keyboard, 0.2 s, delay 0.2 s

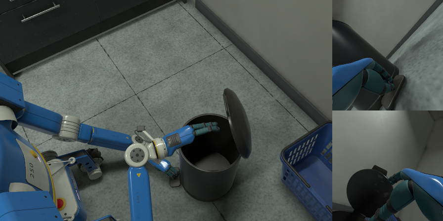R 56 919 504, 66 64 39, 69 -72 3, 96, tips 15 -12 123, 21 106 124, 4 106 125. L -56 1413 560, 49 85 -22, -69 52 49, 2, tips 15 -39 124, 21 -57 126, 4 -57 125. Camera 1447, -5 84 54, 100 6 0

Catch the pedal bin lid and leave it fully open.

R> d27 f4 w13 k4 q1 l2 L> z27 thumb 0 1 0
